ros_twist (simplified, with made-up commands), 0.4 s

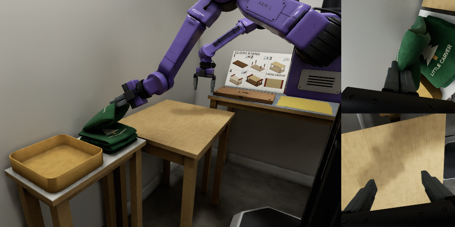R 550 -230 871, 0 0 -100, -100 0 0, 94. L 687 353 902, 85 21 -49, -50 0 -87, 7. Base. Camera 127 920 1149, 46 -82 -34, -87 -50 4

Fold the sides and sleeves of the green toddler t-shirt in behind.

right_twist: {linear: {x: 0.000, y: 0.000, z: 0.000}, angular: {x: 0.00, y: 0.00, z: 0.00}}
right_gripper: {position: 0.094}
left_twist: {linear: {x: 0.001, y: -0.002, z: 0.001}, angular: {x: 0.00, y: 0.00, z: 0.00}}
left_gripper: {position: 0.012}
cmd_vel: {linear: {x: 0.000, y: 0.000}, angular: {z: 0.000}}
